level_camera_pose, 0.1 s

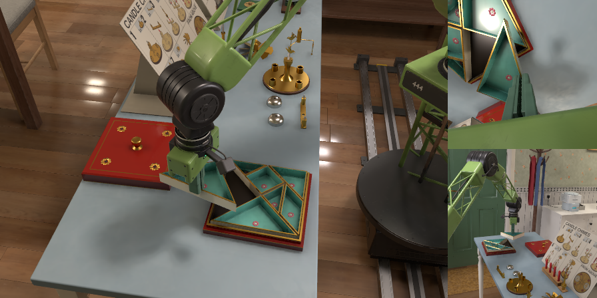R -58 694 605, 0 100 0, -46 0 -89, 2. Base. Camera 1574, 0 69 72, 100 1 0
R485673401500600500454500411002 B500500500

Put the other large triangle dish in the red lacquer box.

R488673404500600500428500431000
